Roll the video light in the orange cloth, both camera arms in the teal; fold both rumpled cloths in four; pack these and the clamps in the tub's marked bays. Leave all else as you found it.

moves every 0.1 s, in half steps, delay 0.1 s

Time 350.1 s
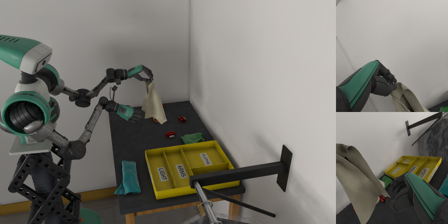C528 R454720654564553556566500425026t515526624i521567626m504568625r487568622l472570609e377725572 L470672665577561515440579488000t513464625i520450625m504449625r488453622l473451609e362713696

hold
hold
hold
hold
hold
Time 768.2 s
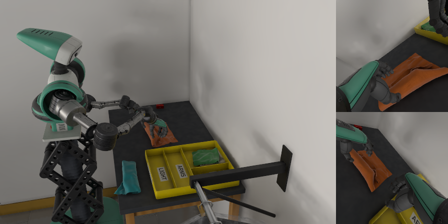C528 R476742629490599504575505566026t515526624i521568625m504567625r487568622l472569609e427684536 L464752677524597504406524474060t515491625i521416626m504416625r487415621l472413609e361731716

R469486456503482488500 L494512482510492480500
R468488457503482488500 L495518484508494481500
R467490460503482488500 L495526486508494484500
R471492464503482488500 L496528488508494484500
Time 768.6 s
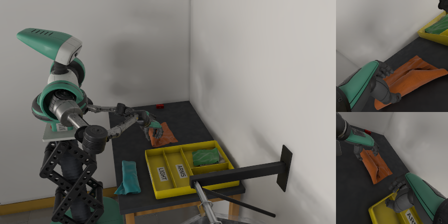C528 R470739620499600505566497575026t515526624i521568625m504567625r487568622l472569609e418681525 L463755674537592511412538472060t515491625i521416626m504416625r487415621l472413609e356733712

R474496472503484490500 L501530494504496489500
R478500481501488494500 L507530500502498493500
R484500489500492497500 L512526506
R491500494502494499500 L512522506
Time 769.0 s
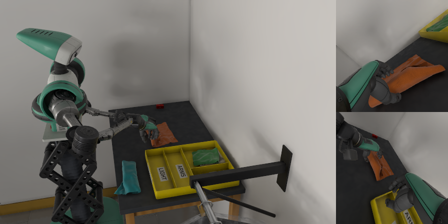C528 R466739615505600507558492581026t515526624i521568625m504567625r487568622l472569609e411677519 L464761673543589515416545471060t515491625i521416626m504416625r487415621l472413609e354734710

R496500495502496499500 L508512504
hold
L500500500
hold
hold
